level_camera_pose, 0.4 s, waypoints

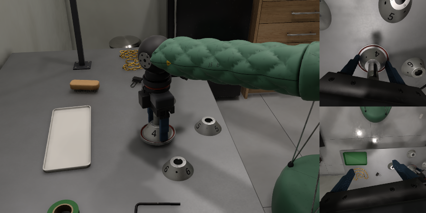R 154 242 1077, 0 100 0, 27 0 -96, 110. L -10 526 718, 0 100 0, 37 0 -93, 74. Camera 556, -1 54 84, 100 1 0
R538560519500600500527500404110 L497632429500600500537500407074

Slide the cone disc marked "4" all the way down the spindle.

R539560519500600500527500404110 L497632429500600500537500407089
